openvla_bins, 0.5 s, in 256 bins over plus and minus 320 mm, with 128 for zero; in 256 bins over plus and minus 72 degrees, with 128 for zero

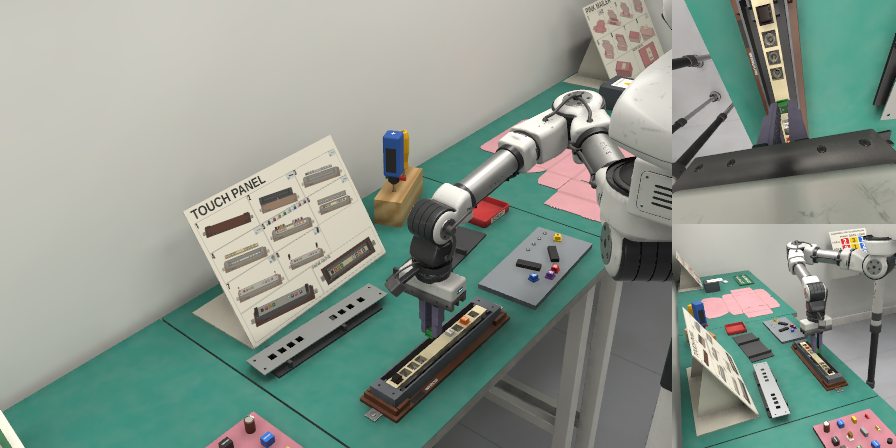R 173 187 1286, 6 85 52, -76 -29 58, 12. Base. Camera 919, -6 -85 -52

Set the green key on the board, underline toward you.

121 139 123 128 131 130 0 128 128 128
